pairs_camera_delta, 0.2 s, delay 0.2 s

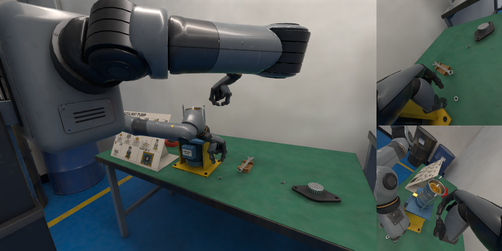R 145 -89 789, 8 96 27, -69 -14 71, 1, tips 17 34 108, 25 57 110, 6 45 63, -14 43 57. L 128 148 774, 8 96 28, -83 21 -51, 12, tips 17 -27 123, 25 -66 125, 6 -44 75, -13 -40 66. Base. Camera 456, -8 -96 -27

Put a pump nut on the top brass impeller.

R: position x=-82 y=-21 z=+42 rotation rx=-1.0 ry=-10.3 rz=-2.8 grip=-1 thumb thumb_x=+2 thumb_y=+8 thumb_z=-3 index index_x=-1 index_y=-8 index_z=-5 middle middle_x=+0 middle_y=+0 middle_z=+0 ring ring_x=+0 ring_y=+0 ring_z=+0 | L: position x=+0 y=+15 z=+6 rotation rx=+0.0 ry=+0.0 rz=-0.1 grip=-1 thumb thumb_x=+0 thumb_y=+0 thumb_z=+0 index index_x=+0 index_y=+0 index_z=+0 middle middle_x=+0 middle_y=+0 middle_z=+0 ring ring_x=+0 ring_y=-1 ring_z=-1 | base forward=+0 left=+0 turn_left=+0.0
